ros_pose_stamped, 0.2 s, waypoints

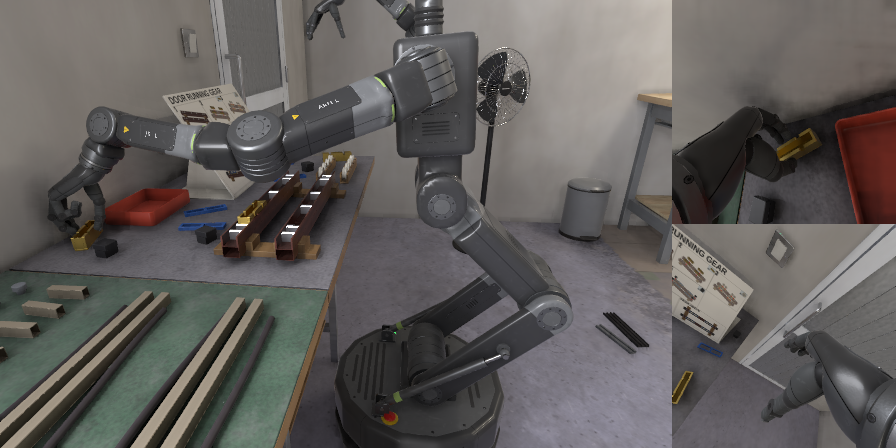R 342 -500 1256, 0 0 -100, 100 0 0, 96, tips 15 -12 123, 21 106 124, 4 106 125, -13 107 122, -28 104 102. L 710 355 885, 0 0 -100, -93 -37 0, 30, tips 15 -24 124, 24 -69 125, 6 -69 125, -10 -40 66, -21 -40 59. Base. Camera 64 1040 1196, 16 -91 -38, -99 -16 -3
right_pose: {position: {x: 0.3416, y: -0.5001, z: 1.2565}, orientation: {x: 0.707, y: 0.707, z: 0.002, w: 0.000}}
right_gripper: {position: 0.0960}
right_thumb: {thumb_x: 0.0149, thumb_y: -0.0120, thumb_z: 0.1231}
right_index: {index_x: 0.0211, index_y: 0.1056, index_z: 0.1242}
right_middle: {middle_x: 0.0039, middle_y: 0.1063, middle_z: 0.1253}
right_ring: {ring_x: -0.0125, ring_y: 0.1067, ring_z: 0.1216}
right_little: {little_x: -0.0281, little_y: 0.1044, little_z: 0.1022}
left_pose: {position: {x: 0.7100, y: 0.3550, z: 0.8846}, orientation: {x: 0.826, y: -0.563, z: -0.002, w: 0.001}}
left_gripper: {position: 0.0299}
left_thumb: {thumb_x: 0.0151, thumb_y: -0.0243, thumb_z: 0.1244}
left_index: {index_x: 0.0240, index_y: -0.0694, index_z: 0.1251}
left_middle: {middle_x: 0.0063, middle_y: -0.0690, middle_z: 0.1252}
left_ring: {ring_x: -0.0095, ring_y: -0.0400, ring_z: 0.0657}
left_little: {little_x: -0.0214, little_y: -0.0396, little_z: 0.0591}
base: {forward: 0.0000, left: 0.0000, turn_left: 0.000}

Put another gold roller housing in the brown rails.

right_pose: {position: {x: 0.3414, y: -0.5002, z: 1.2565}, orientation: {x: 0.707, y: 0.707, z: 0.002, w: 0.000}}
left_pose: {position: {x: 0.7102, y: 0.3543, z: 0.8807}, orientation: {x: 0.826, y: -0.563, z: -0.001, w: 0.001}}
left_gripper: {position: 0.0224}
left_thumb: {thumb_x: 0.0151, thumb_y: -0.0287, thumb_z: 0.1244}
left_index: {index_x: 0.0240, index_y: -0.0655, index_z: 0.1251}
left_middle: {middle_x: 0.0063, middle_y: -0.0642, middle_z: 0.1251}
left_ring: {ring_x: -0.0096, ring_y: -0.0400, ring_z: 0.0658}
left_little: {little_x: -0.0212, little_y: -0.0395, little_z: 0.0585}
base: {forward: -0.0002, left: 0.0002, turn_left: 0.000}
